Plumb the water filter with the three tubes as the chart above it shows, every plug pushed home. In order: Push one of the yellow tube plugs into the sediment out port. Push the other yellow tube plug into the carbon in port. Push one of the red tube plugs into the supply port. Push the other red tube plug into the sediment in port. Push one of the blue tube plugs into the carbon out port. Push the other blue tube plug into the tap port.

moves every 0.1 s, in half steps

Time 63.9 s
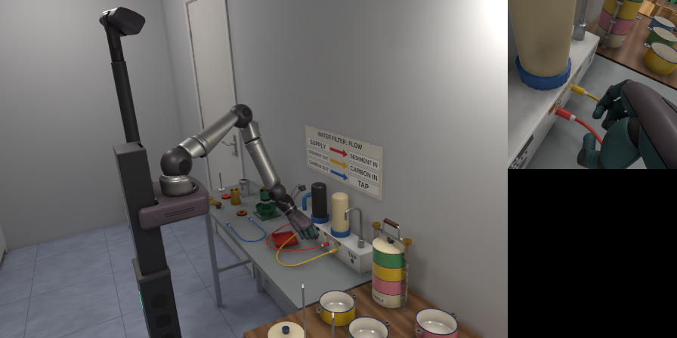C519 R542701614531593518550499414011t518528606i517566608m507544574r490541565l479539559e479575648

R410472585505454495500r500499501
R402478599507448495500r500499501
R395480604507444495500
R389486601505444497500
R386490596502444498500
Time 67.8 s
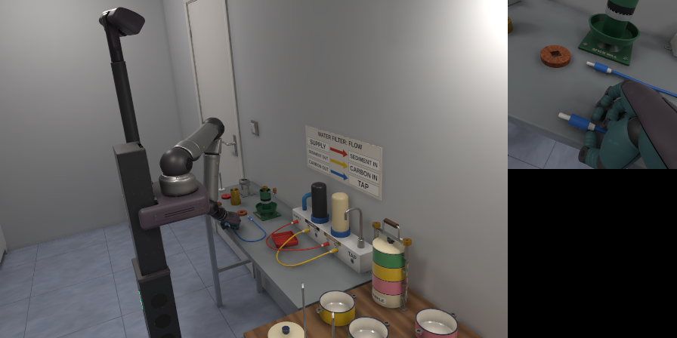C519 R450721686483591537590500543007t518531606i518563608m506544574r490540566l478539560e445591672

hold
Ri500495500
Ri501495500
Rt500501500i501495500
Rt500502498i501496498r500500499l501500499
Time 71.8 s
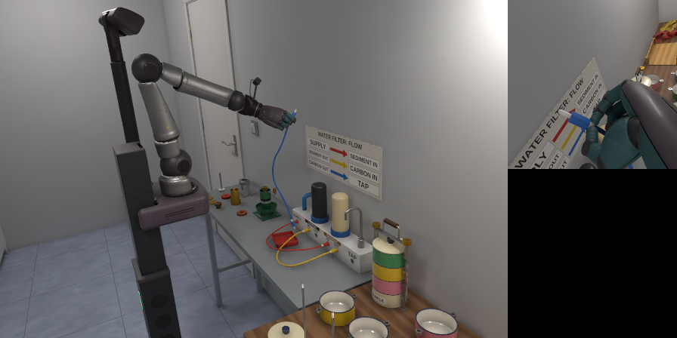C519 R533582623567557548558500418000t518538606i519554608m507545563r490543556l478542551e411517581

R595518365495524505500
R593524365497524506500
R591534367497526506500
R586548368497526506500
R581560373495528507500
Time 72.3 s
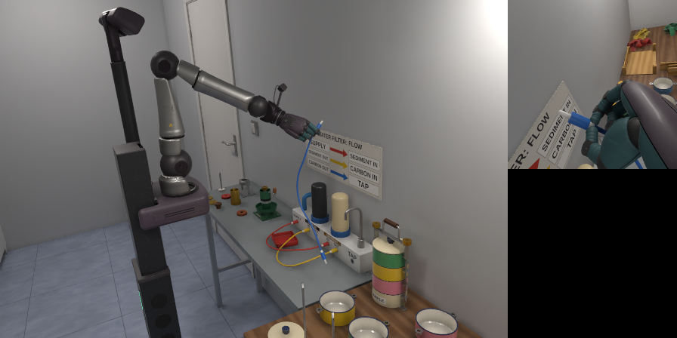C519 R552589594572561534543500410000t518538606i519554608m507545563r490543556l478542551e424516592

R569582385496530509500e614518567
R551606404496534511500
R527632432496536511500
R501648464495536513500
R481656494495532513500
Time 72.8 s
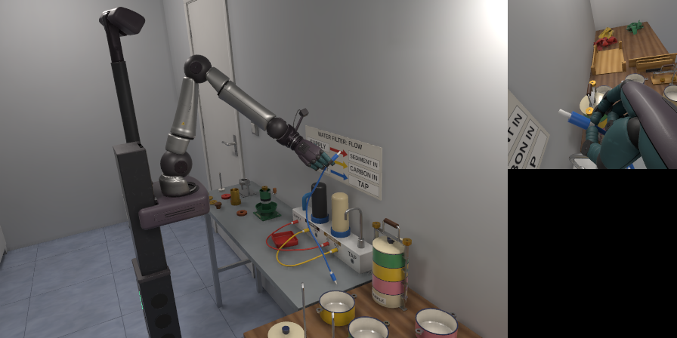C519 R560615577572568515519501402000t518538606i519554608m507545563r490543556l478542551e449522605

R464656518497526514500
R454652536497518514500
R447648551497512516500
R445642565497506518500
R445638573497500518500e549568573
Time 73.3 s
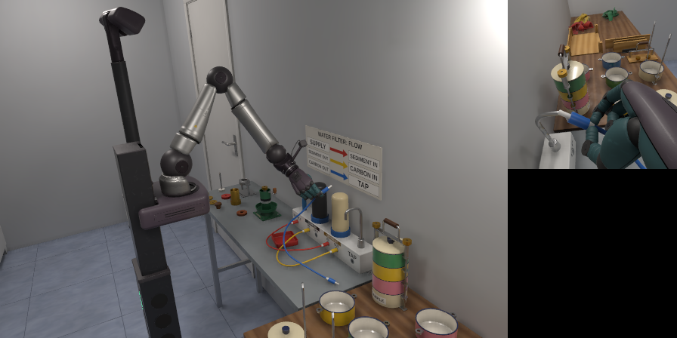C519 R551647587565576505508500400000t518538606i519554608m507545563r490543556l478542551e465535619

R446634579499496518500e543572573
R448634582499490518500
R451632584498486520500
R455632585496482522500
R461632586496476522500
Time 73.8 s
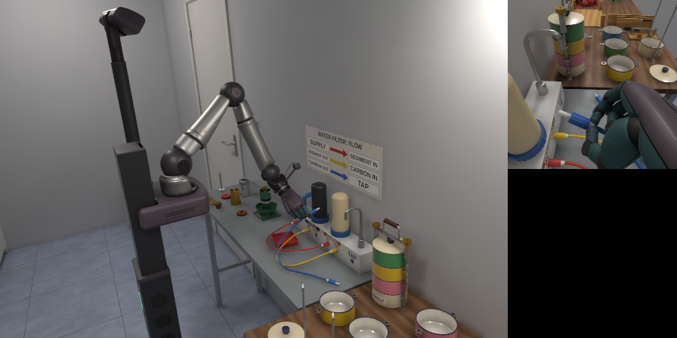C519 R541676605553584509517499401000t518538606i519554608m507545563r490543556l478542551e474551634

R465632587494472523500
R471632586493468525500
R476632585493466525500
R485622577494468523500e521596537
R496608562495474517500
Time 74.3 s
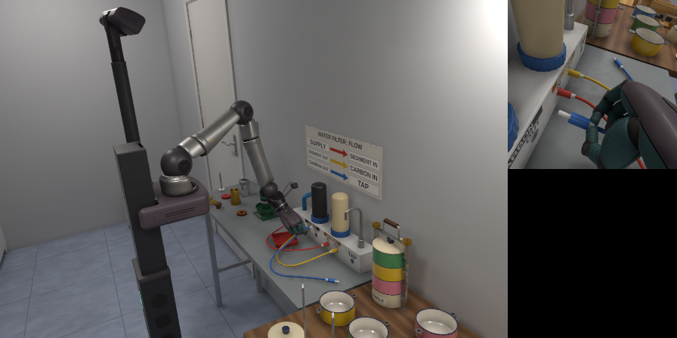C519 R535702622537592514537499407000t518538606i519554608m507545563r490543556l478542551e480571644

R508584544498482512500
R514560525
R512534510
R508516502
hold
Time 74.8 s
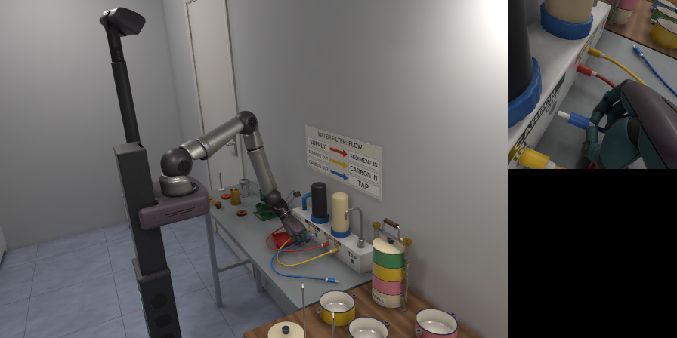C519 R537715628531594516544500410000t518538606i519554608m507545563r490543556l478542551e483582646

hold
hold
R502496498497504506500
R502494500494508511500
R504494501493512513500
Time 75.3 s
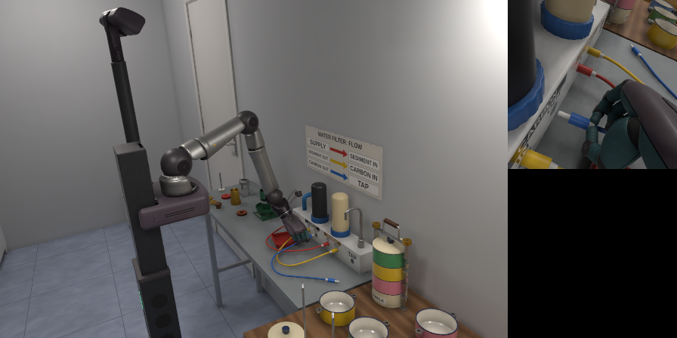C519 R538714628528595513542500409000t518538606i519554608m507545563r490543556l478542551e485582644

R506494499493510513500
R510496502
R513496505
R515498507500502502500
R517498509
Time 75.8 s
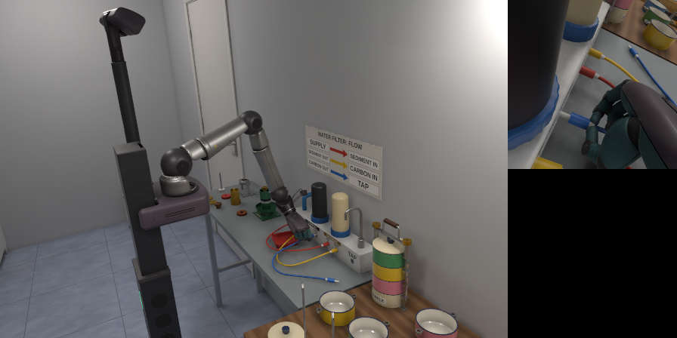C519 R540714629523597509538500408000t518538606i519554608m507545563r490543556l478542551e489581639

R519498510
R520496512
R522496512
R522496512
R526494515
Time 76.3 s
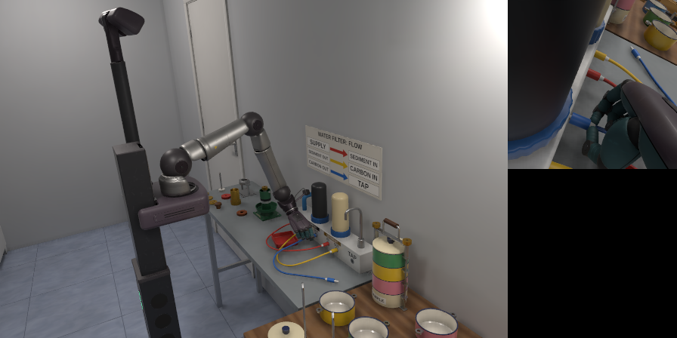C519 R542714631523597509538499407000t517538606i519554608m507545563r490543556l478542551e490582637

R529494518
hold
hold
hold
R509496504
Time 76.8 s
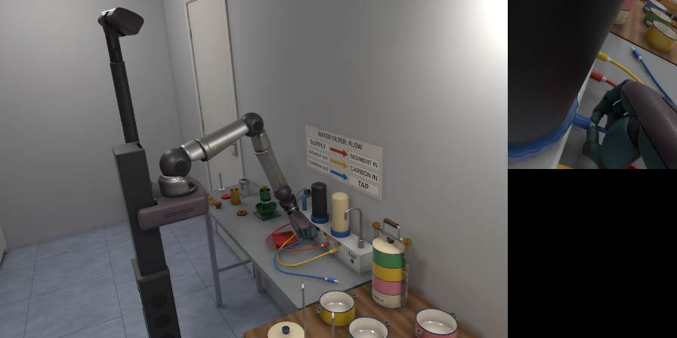C519 R543714631523597509537499407000t517538606i519555608m507545563r490543556l478542551e491583637

R498498498500500500500t503518488i504482487m500499503r500500502l500500501
R495498495t502505497i501497496m500499506r500499503l501498505
R495496495t501492500i499509499m500497508r500498508
R489480492t501490501i499511500m500500505r500499505l501498506
R482462486t501489501i499510500m500500503
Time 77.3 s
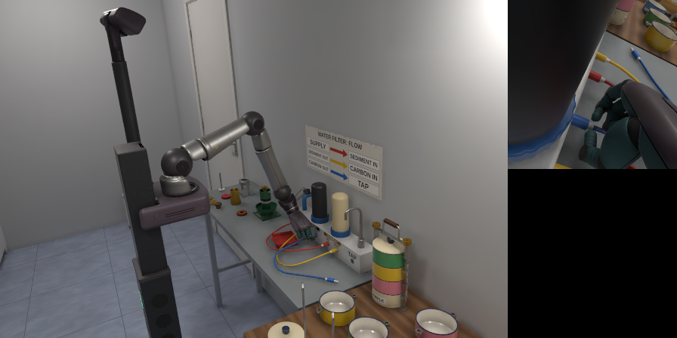C519 R542713631523597509537499407008t518531606i518564607m507543570r490541563l479539557e490582637

R473442481500502498500t500495501i499504501m500501504r500500502e480444500
R471434472501506496500t500499500r500500502l500500502e473436501
R470434445502516490500t500502500i500499500r500500502
R472442413505528483500
R478456382506540479500r500499501
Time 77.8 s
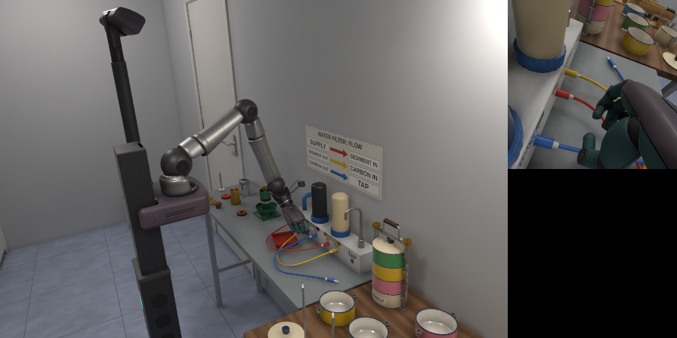C519 R537700620531595507527499404011t518529607i518565608m507543574r490541565l478539560e485569637

R487466365506546479500
R499478357505550483500
R507486355502552488500
R515494356501552494500e543506433
R519500357500552498500
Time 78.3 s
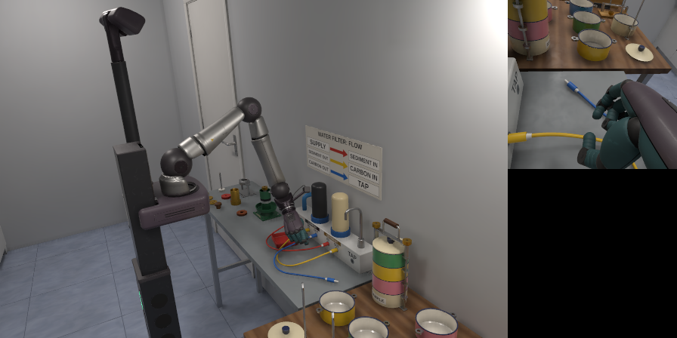C519 R537696590541591496490500400010t518529607i518565608m507543574r490540566l478539560e489566628

R524512362500550500500
R528522373500548500500
R532536396500544500500
R533542423498536498500
R525540452500526498500
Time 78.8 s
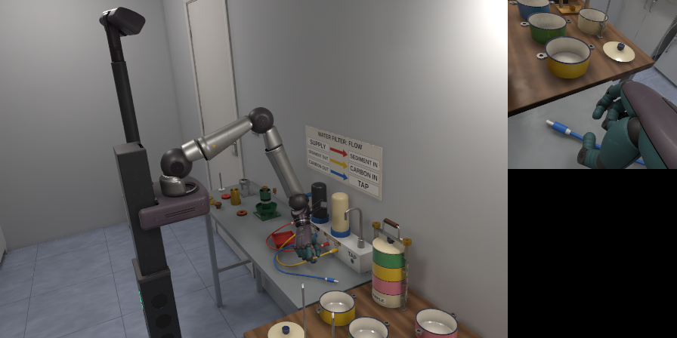C519 R544702566538591483459500409010t518529607i518565608m507543574r490540566l478539560e500574610

R518530471500516498500
R507516485500508500500
R502506492
hold
hold
hold
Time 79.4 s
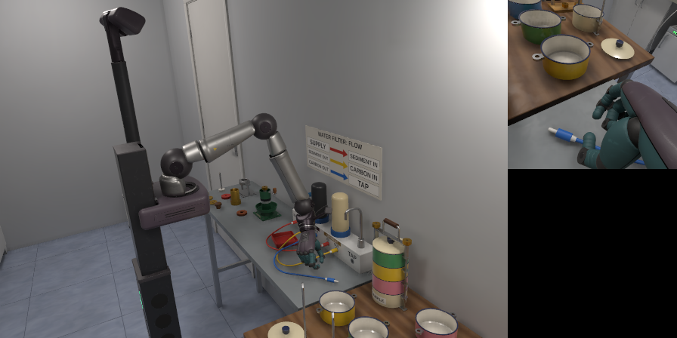C519 R545705563537591481455500411010t518529607i518565608m507543574r490540566l478539560e502579606

R506518499t499501499i500498499
R513538496t500507497i501492497m500500498r500501498l500500498
R518558493t500503499i501497499m499500500r500501500l500500499
R520564492t501509497i501492497m500500498r500500498l501500498e515568499
R516558493t500497502i500503502m500500501r500500501l501500501e512564500
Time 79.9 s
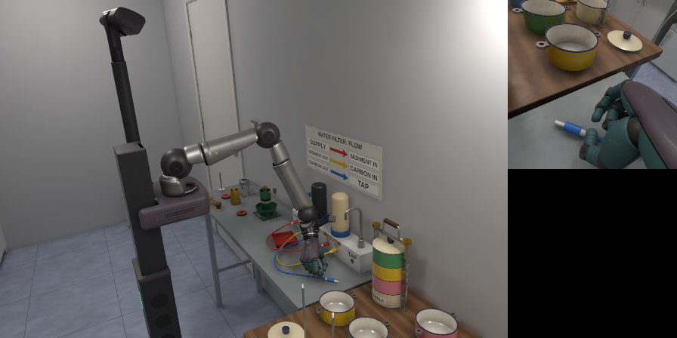C519 R549715562537591481455500411000t518536604i519558605m506543573r490540564l479539558e505587605

R509548494i499503502e508552500
R503534496
R500524498
R500514500
R498506500
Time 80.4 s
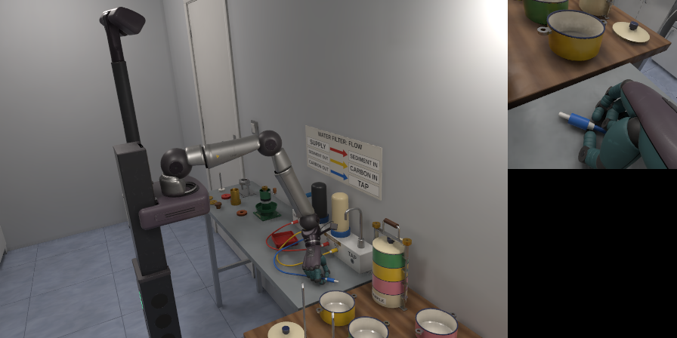C519 R550721562537591481455500411007t518531606i518563608m507543574r490541566l479539560e506595605

hold
hold
Rt500505500i501495500
hold
Ri501495500
Ri500495500
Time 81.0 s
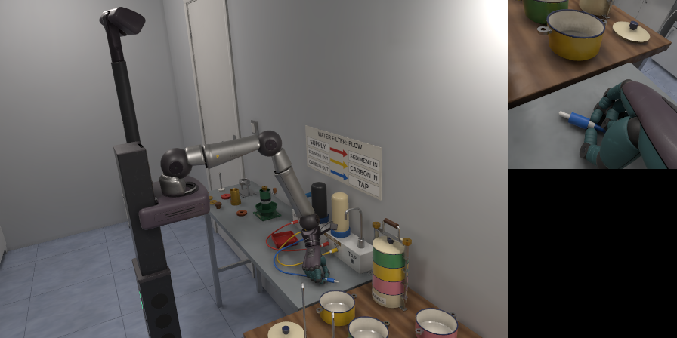C519 R550721562537591481455500411000t518535606i519558608m507543574r490541566l479539560e506595605

Ri500495500
Rt500497500i500499500
R498500500t501509494i502490494m500500499r500500499l500500499
Rt502520487i504481486m500500497r500500497l500500497
Rt503524485i505479484
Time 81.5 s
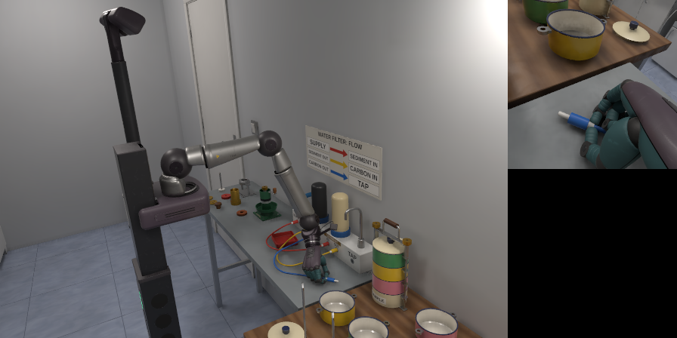C519 R550721562537591481455500411000t518536605i519554607m507543572r490541564l479539558e506595605

Rt502519489i504483489m500500497r500500497l501501497
R498498500t501514492i503487492m500500497r500500497l501501497
Rt501512494i502489494m500500497
Rm500500497r500500497l500500498
Ri503488493m500500497l500500498
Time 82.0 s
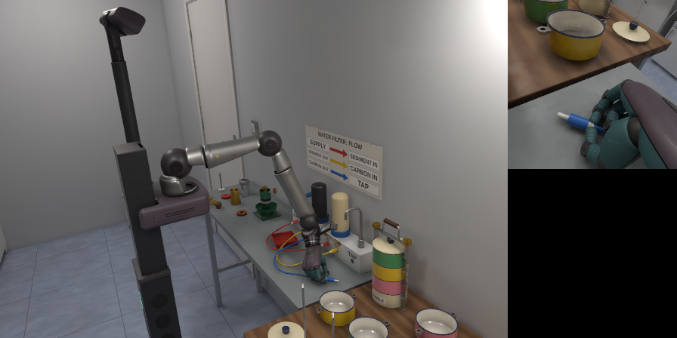C519 R550721562537591481455500411000t518537606i520554608m507543567r490541560l479540554e506595605

Rt501513493m500500497r500501497l500500498
hold
Rm500501497r500501498l500501498
hold
R498488500500498500500
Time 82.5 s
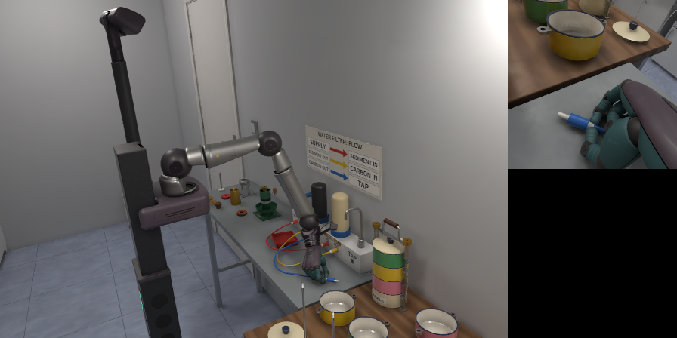C519 R550721562537591481455500411000t518537606i519554608m507544563r490542557l478541551e506595605

R500470502500494500500m500501499r499501499l500501500
R505460505500486500500
R513464509500472500500
R520476512500460502500
R524486515499452504500
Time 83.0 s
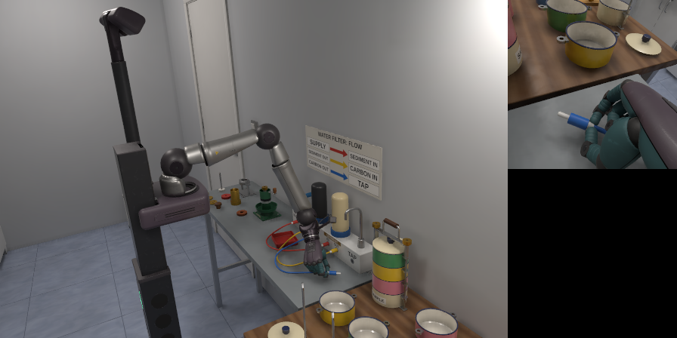C519 R552715564539591488471500404000t518537606i519554608m507545562r489542556l478542551e505589607

R527492517499450504500
R528496515500448502500
R530498516500446502500e486510552
R530498516500446502500e482518564
R527498517500448502500
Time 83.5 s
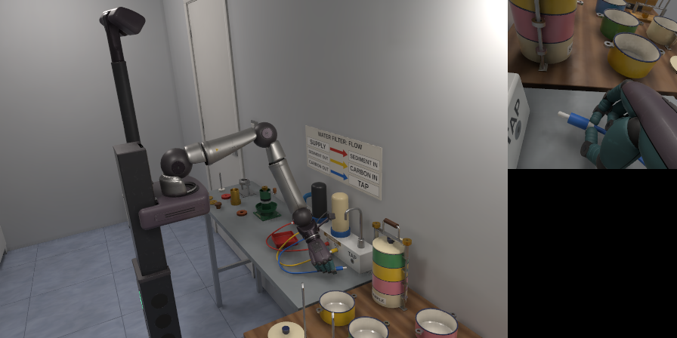C519 R559715568539592503509499400000t518537606i519554608m507545562r489542556l478542551e502589616

R524498515499454504500e485522548
R520498514499458504500e503502493
R519498510501462504500e516478448
R519498510502464502500e522476427
R517498507502472500500
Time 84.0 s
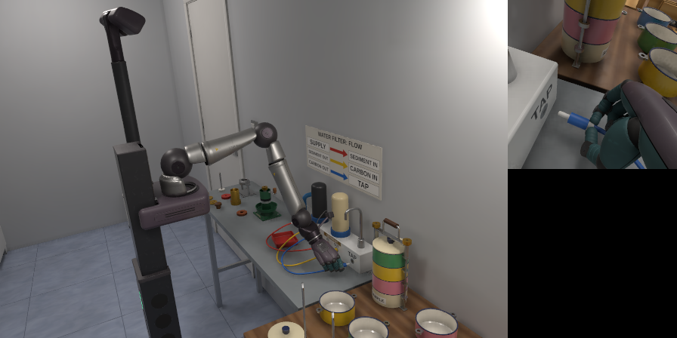C519 R563715571534593514538500407000t518537606i519554608m507545562r489542556l478542551e502590616

R513496509500480498500
R507496505500488498500t501514492i503487492r500501500
Ri503486492
Rt501515491i503486491
Rt501516491i503485491
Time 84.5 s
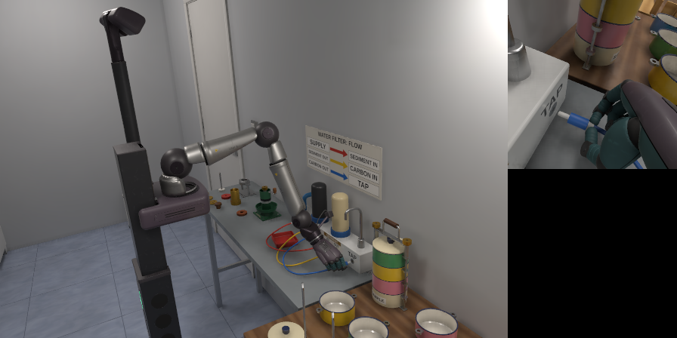C519 R565714572533593516544500410000t518537606i519554608m507545562r490543556l478542551e504587609

Ri503485490
Rt502517490i504484490
R500498498i504484489
R504498499
R508498500502500498500t502518489i504484489
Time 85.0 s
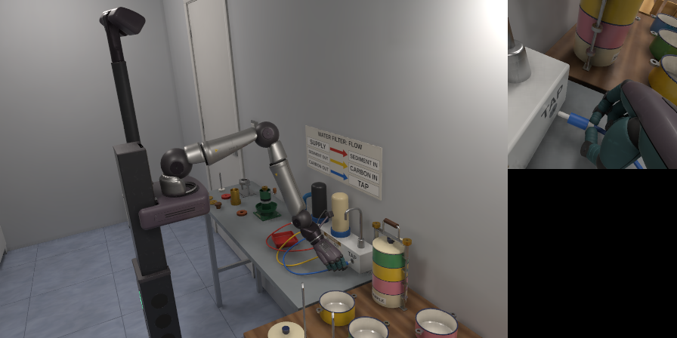C519 R565714572534593516544500410000t518537606i519554608m507545562r490543556l478542551e504588609

R511498504i504483489
R515498507
R518498512
R518496514
R518496514
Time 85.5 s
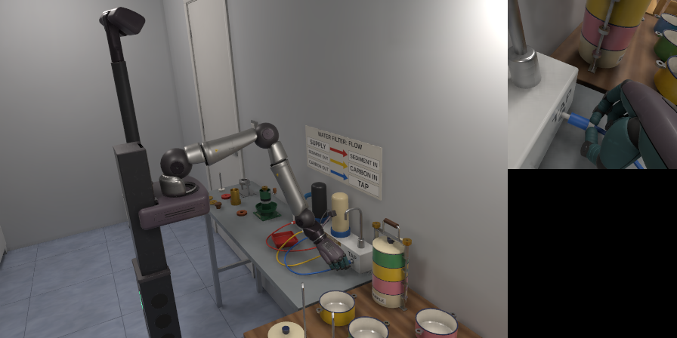C519 R568714574534593517544501410000t518537606i519554608m507545562r490543556l478542551e504589611

R523494517t503521486i505480486
R527494519t503524484i505478483
R527494519t504526482i506477481
R532492522t504526481i506476480
R534492525
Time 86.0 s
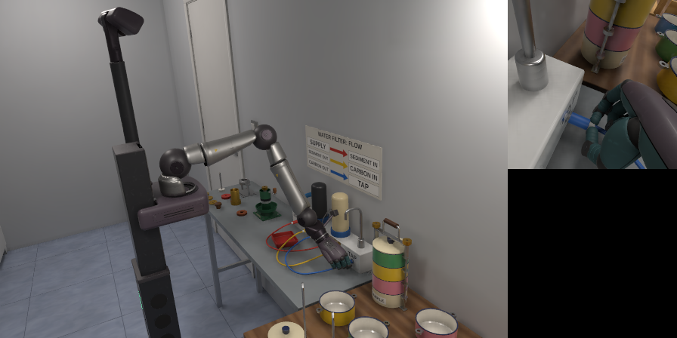C519 R571714575534593517544501410000t517538606i519554608m507545562r490543556l478542551e503592616

hold
hold
hold
hold
R511496506500500500500t504523484i506478483m500500501
R499498496t502511494i502489492m500499505r500498503l501499503
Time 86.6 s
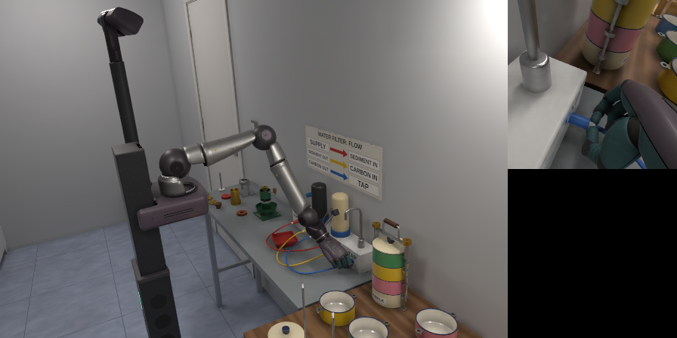C519 R571714575534593517543501410000t517538606i519555608m507545563r490543556l478542551e502592617

R497500495t501498500i500505499m500498510r500498507l501497505
R494496497t500491501i499510500r500498508l500498504
R491478494t499490501i497511500m499500506
R480458490t499491502i497509501m499500503r500499503l500500502
R467436483t500497500i499503500r500500502
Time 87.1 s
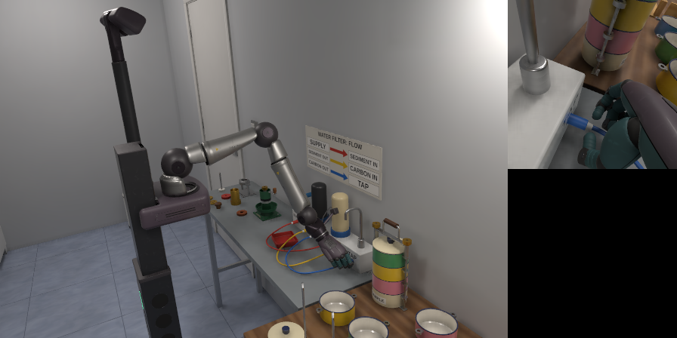C519 R570712575533593517544501410012t517528607i517566607m506544573r490540565l478539556e503587614

R459420480t500501500i500499501m500500501
R446402471i500498500l501500502
R433388465500500498500
R422376461501500496500
R418374460l500500501
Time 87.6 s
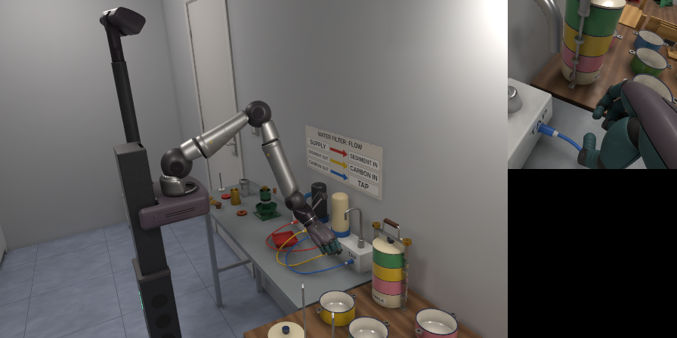C519 R558691568534592517543500410010t517529607i517565608m506543574r490540566l479539559e497564604

R424384463503500496500
R431400466
R448424474500500498500
R463446483500500498500
R480470490
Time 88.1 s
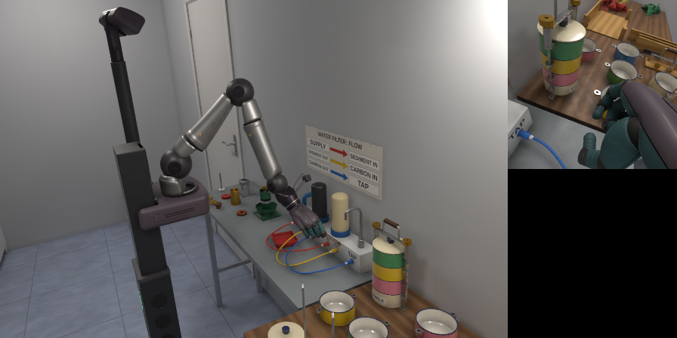C519 R545671562536592517543500410010t517529607i517565608m506543574r490540566l478539559e484544596

hold
hold
hold
hold
hold
